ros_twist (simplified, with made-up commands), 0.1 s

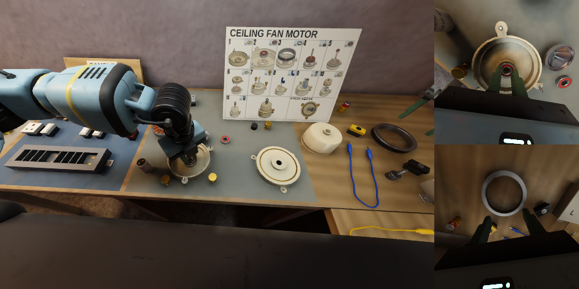R 547 -593 921, 1 0 -100, -88 -47 -1, 66. L 419 107 849, 1 0 -100, 67 -74 1, 21. Base. Camera 200 4 1250, 57 4 -82, 6 -100 0

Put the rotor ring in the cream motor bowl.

right_twist: {linear: {x: 0.009, y: -0.015, z: -0.034}, angular: {x: 0.00, y: 0.00, z: 0.00}}
right_gripper: {position: 0.066}
left_twist: {linear: {x: 0.000, y: 0.000, z: 0.035}, angular: {x: 0.00, y: 0.00, z: 0.00}}
left_gripper: {position: 0.021}
cmd_vel: {linear: {x: 0.000, y: 0.000}, angular: {z: 0.00}}
